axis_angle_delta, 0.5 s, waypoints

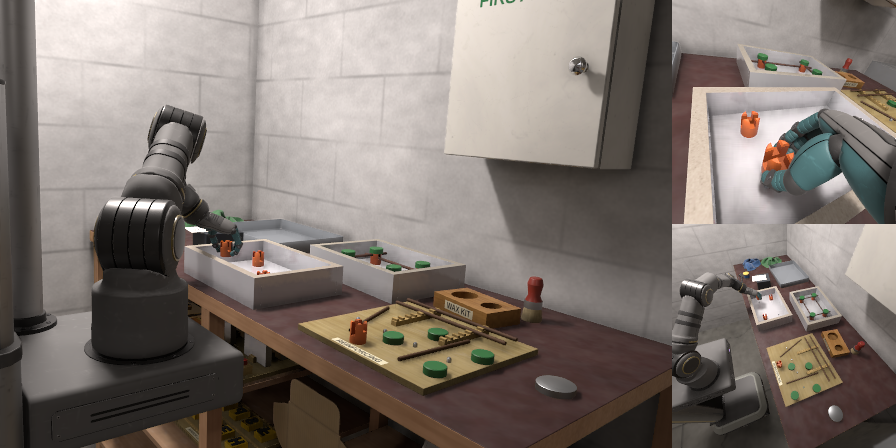R 437 448 891, 36 33 -87, 69 -73 0, 23, tips 13 19 105, 18 55 105, 3 55 106. Camera -231 -779 1199, 63 76 -17, 78 -63 6

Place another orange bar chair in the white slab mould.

position: -0.3 0.3 -3.4; rotation: 0.88 0.36 0.31 1.6; gripper: 0.8; thumb: 0.1 1.5 -0.4; index: -0.1 -0.9 -0.2; middle: 0.0 -0.5 -0.2
